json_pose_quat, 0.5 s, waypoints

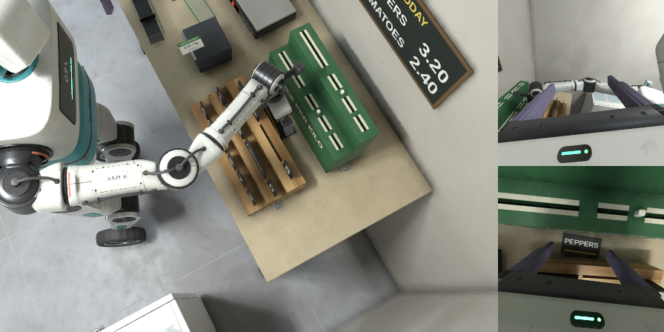R 629 -12 72, 18 6 -98, 30 -95 0, 128. L 336 80 516, 31 -93 -20, -87 -36 35, 128. Base. Camera 460 -500 1312, 5 26 -96, 99 -13 2
{"right": {"position": [0.629, -0.012, 0.072], "rotation": [0.015, -0.984, -0.150, -0.096], "gripper": 0.128}, "left": {"position": [0.336, 0.080, 0.516], "rotation": [0.458, 0.698, -0.334, 0.438], "gripper": 0.128}, "base": [0.000, 0.000, 0.000]}

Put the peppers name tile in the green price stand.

{"right": {"position": [0.644, -0.010, 0.016], "rotation": [0.012, -0.985, -0.142, -0.095]}, "left": {"rotation": [0.459, 0.697, -0.334, 0.438]}}
